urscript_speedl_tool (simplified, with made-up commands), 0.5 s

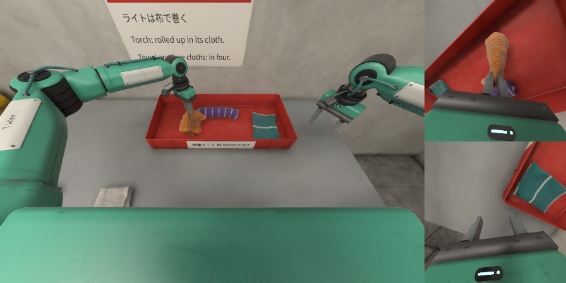R 414 408 358, 0 100 -1, -57 0 82, 60. L -109 486 519, 15 98 -15, -70 21 69, 9. Base. Head 0 55. Camera 628, 0 82 57, 100 0 0

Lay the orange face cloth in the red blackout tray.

right: speedl(in_tool([0.000, 0.000, 0.000, 0.00, 0.00, 0.00]), a=5)
right: rq_move(115)
left: speedl(in_tool([0.021, 0.110, -0.022, 0.02, 0.01, 0.01]), a=5)
left: rq_move(240)
set_base([0.000, 0.000, 0.000])
set_head([0.00, 0.00])
